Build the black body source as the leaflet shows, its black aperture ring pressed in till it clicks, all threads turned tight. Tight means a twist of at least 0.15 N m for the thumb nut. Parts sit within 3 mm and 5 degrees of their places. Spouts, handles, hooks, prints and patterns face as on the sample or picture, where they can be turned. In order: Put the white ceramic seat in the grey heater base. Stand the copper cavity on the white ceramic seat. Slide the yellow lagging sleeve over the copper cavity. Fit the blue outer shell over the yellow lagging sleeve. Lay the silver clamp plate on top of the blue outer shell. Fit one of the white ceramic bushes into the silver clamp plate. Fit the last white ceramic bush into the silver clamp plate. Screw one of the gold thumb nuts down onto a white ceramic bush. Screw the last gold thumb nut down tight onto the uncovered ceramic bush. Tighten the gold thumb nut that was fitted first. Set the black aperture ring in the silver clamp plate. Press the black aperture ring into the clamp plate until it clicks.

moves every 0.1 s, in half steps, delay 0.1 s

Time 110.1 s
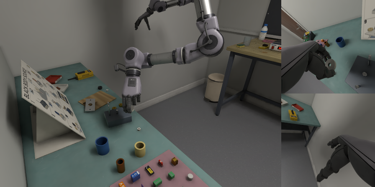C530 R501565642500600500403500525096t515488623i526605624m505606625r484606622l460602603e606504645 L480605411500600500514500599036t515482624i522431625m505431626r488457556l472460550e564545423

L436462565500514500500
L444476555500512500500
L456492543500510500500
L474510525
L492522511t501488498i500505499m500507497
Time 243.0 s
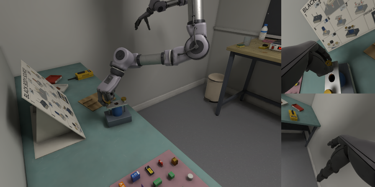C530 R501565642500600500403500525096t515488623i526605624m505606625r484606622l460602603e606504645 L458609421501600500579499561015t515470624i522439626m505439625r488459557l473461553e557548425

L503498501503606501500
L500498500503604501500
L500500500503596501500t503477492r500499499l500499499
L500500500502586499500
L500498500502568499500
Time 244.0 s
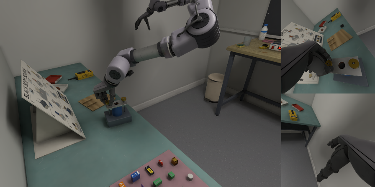C530 R501565642500600500403500525096t515488623i526605624m505606625r484606622l460602603e606504645 L458609421500600500579500439015t515470624i522440626m505439625r488457556l472460550e549525396

hold
L500500500500536500500
L502500499500572500500
L500498500502592499500
L500500500502602499500
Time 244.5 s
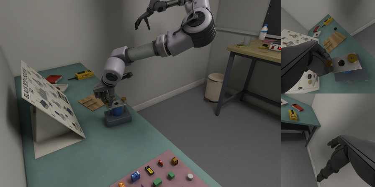C530 R501565642500600500403500525096t515488623i526605624m505606625r484606622l460602603e606504645 L458609421500600499555499416015t515469624i522439626m505439625r488457556l472460550e540525396

L500498500502588499500
L501498502502556499500
L501498502499528498500
L501498502499512498500
hold
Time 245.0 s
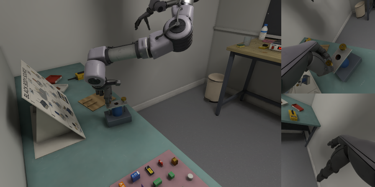C530 R501565642500600500403500525096t515488623i526605624m505606625r484606622l460602603e606504645 L459609421500600500503500400015t515470624i522440626m505439625r488457556l472460550e530530403

hold
L500500500500542500500
L500500500500576500500
L498498501499566498500
L501498502499538498500
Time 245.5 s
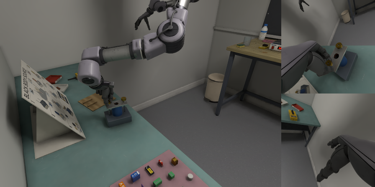C530 R501565642500600500403500525096t515488623i526605624m505606625r484606622l460602603e606504645 L459609420499600501475501403015t515470624i522439626m505439625r488457556l472460550e524533409

L501498502499518498500
hold
L501500502497502499500
hold
L501498502500500500500
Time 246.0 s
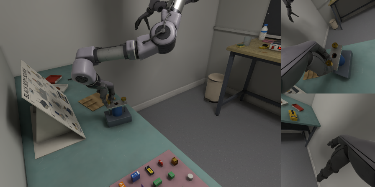C530 R501565642500600500403500525096t515488623i526605624m505606625r484606622l460602603e606504645 L459609420500600500458500409015t515470624i522440626m505440625r488457556l472460550e519535413

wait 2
Lt502482494i499510497m500507497
Lt501494498i500503499m500502499
Lt500501500i500499500m500499500
L500500500
Li500499500m500499500
Lt500500499i500499500m500499500
Lt500502500i500497500m500497500
Lt500506500i501493500m500493500r500501503l500501503
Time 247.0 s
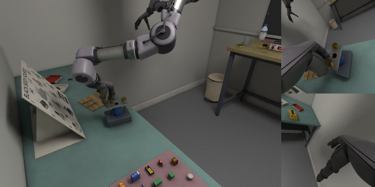C530 R501565642500600500403500525096t515488623i526605624m505606625r484606622l460602603e606504645 L459609421500600500458500409020t516473625i522438626m505438625r488457556l472460550e519535413

Li501492500m500493500r500502506l501502505
Lt500503500r500503506l501502506
Li500498500r500501506l500501505
Lt500499500m500499500r500500504l500501504
Lr500500503
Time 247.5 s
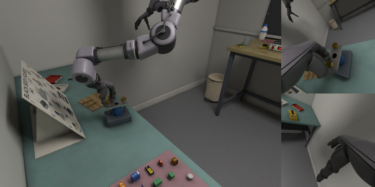C530 R501565642500600500403500525096t515488623i526605624m505606625r484606622l460602603e606504645 L459609420500600500458500409033t515478624i523429626m505430625r489460564l473462557e519535413

hold
Lr500500501
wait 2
L500500500500460500500
L498498501500418500500
L504498498500398500500
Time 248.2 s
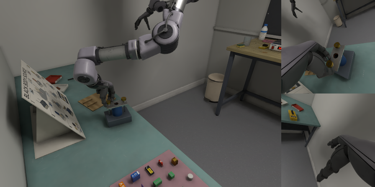C530 R501565642500600500403500525096t515488623i526605624m505606625r484606622l460602603e606504645 L458609420500600499484500401032t516477625i523429626m505430625r489460566l473463559e525533407

L501500502501396502500
L499500503501400502500
L500500500501400502500
L500500500501404502500
L499500503501410502500
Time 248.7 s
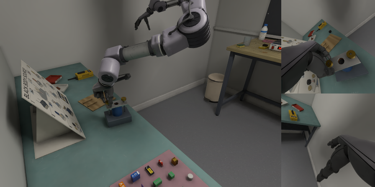C530 R501565642500600500403500525096t515488623i526605624m505606625r484606622l460602603e606504645 L458609420501600499562498422032t516477625i523429626m505429625r489460566l473463559e541524396

L497498504502414504500
L497498504502414504500
L499500503501414502500
L498500501498406501500
L498500501498402501500
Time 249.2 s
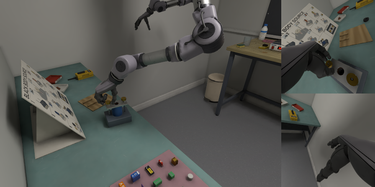C530 R501565642500600500403500525096t515488623i526605624m505606625r484606622l460602603e606504645 L458609421501600501600499498032t516477625i523429626m505429625r489460566l473463559e559535407

L498500501499398503500
L497500499498398501500
L499500498498396501500
L499498498497410499500
L500498500497448499500
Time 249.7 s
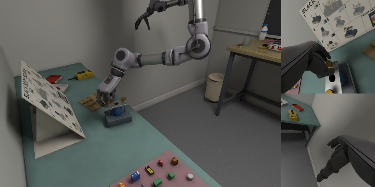C530 R501565642500600500403500525096t515488623i526605624m505606625r484606622l460602603e606504645 L458609421500600501564499577032t516477625i523429626m505429625r489460566l473463559e555550429

hold
hold
hold
Lt499497500i500504500m500502500
Lt499495500i499506500m500505500
Lt500495500i499507500
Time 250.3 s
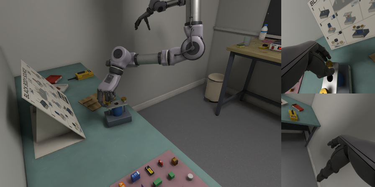C530 R501565642500600500403500525096t515488623i526605624m505606625r484606622l460602603e606504645 L458608421500600500558500582031t515476624i522430626m505430625r489460566l473463559e554551432

Lt500495500i499507500m500505500
Lt500495500i499507500m500505500
Lt500501500i500503499m500505500
Lt500501500i500501499m500505500
Lt501491498i499507498m500502499
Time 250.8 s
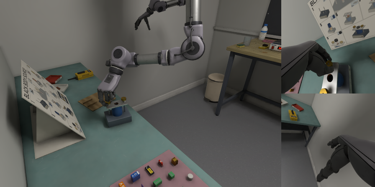C530 R501565642500600500403500525096t515488623i526605624m505606625r484606622l460602603e606504645 L458608420500600500558500582020t515473625i522438626m505438626r489460566l473463559e554551432

Lt502482495i499511497m500505497r500500497l500499498
Lt502480494i499511497m500506496l500500497
L500500500500512500500t501482495i499511497r500500497
L500500500500552500500t501483495m500507497r500500497l500500498
L502500499500590500500t502482494i499511496l500500498
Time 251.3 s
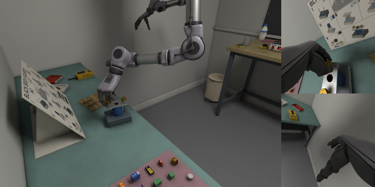C530 R501565642500600500403500525096t515488623i526605624m505606625r484606622l460602603e606504645 L458609421500600500560500580016t515470624i522440626m505438625r489460563l473463557e554551431

L502500499500606500500t502480493i499512496m500509497r500500497l500500498
L502500499501600502500t502477492i499513495m500509496r500499497l500499498
L502500499501566502500m500509496l500499498
L501500497501534502500r500499498l500499498
L499500498500516500500r500499498l500499498
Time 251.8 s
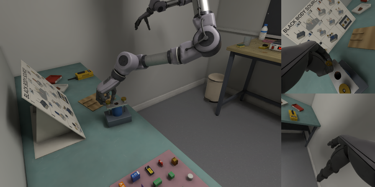C530 R501565642500600500403500525096t515488623i526605624m505606625r484606622l460602603e606504645 L458609421500600500599500514015t515470624i522441626m505439625r488459558l473462553e560539411

Lt502476492
L499500498500502500500
Lr500499499l500499499
hold
hold
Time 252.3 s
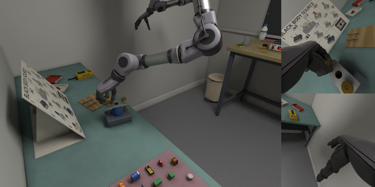C530 R501565642500600500403500525096t515488623i526605624m505606625r484606622l460602603e606504645 L458609421500600500600500507015t515470624i522441626m505439625r488458556l472460551e560537409

L501500497500536500500
L502500499500574500500
L501500497500588500500
L500502496500586500500
L498500496500580500500
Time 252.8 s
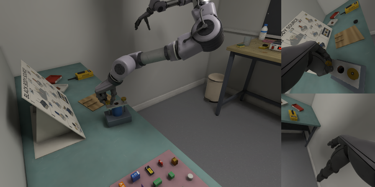C530 R501565642500600500403500525096t515488623i526605624m505606625r484606622l460602603e606504645 L458609421500600500587500451015t515469624i521441625m505438624r488457556l472460551e552527398

L499498498500558500500
L497498499500534500500
L497500499502516499500
L497500499502508499500
hold
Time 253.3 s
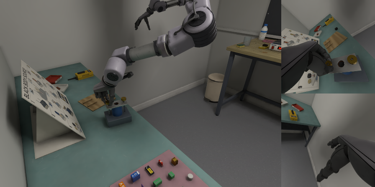C530 R501565642500600500403500525096t515488623i526605624m505606625r484606622l460602603e606504645 L459609421500600500569500427015t516469624i522441625m505438624r488457556l472460551e546524395

hold
L496500497497540499500
L498500496498580501500
L497498499503574501500
L496498500503542501500
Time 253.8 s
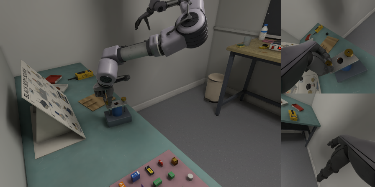C530 R501565642500600500403500525096t515488623i526605624m505606625r484606622l460602603e606504645 L459609421500600500535500406015t516469624i522441626m505438624r488457556l472460551e537526397

L496500502500518500500t500477491i499512496m500510496
L496500502500510500500
hold
hold
L496500500500534500500
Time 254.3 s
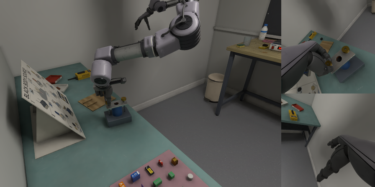C530 R501566642500600500403500525096t515488623i526605624m505606625r484606622l460602603e606504645 L459609421500600500526500403015t515469624i521441626m505438625r488457556l472460551e535527399

L496500500498568501500
L496500500498582501500
L496498502499578498500
L495498503499556498500
L495500504500532500500
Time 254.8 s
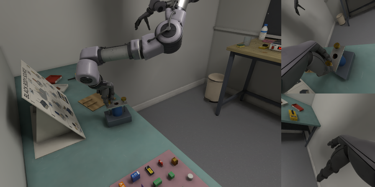C530 R501566642500600500403500525096t515488623i526605624m505606625r484606622l460602603e606504645 L459609420500600500468500405015t514469624i522441626m505438625r488457556l472460551e524533409

L497500504500516500500
L497498504500510500500
hold
L495500504
hold
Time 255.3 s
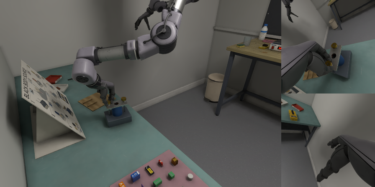C530 R501566642500600500403500525096t515488623i526605624m505606625r484606622l460602603e606504645 L459609420500600500457500410015t514469624i522441626m505438625r488457556l472460551e520535413

hold
Lt501483495i499509497m500508497
Lt500494499i500503499m500503499
Lt500501500i500499500m500499500
hold
Li500499500m500499500
Lt500500499m500499500
Lt499502500i500498500m500497500
Lt499506500i501492499m500493500r500501503l500501502
Lt500507500i501489499r500501505l500501504
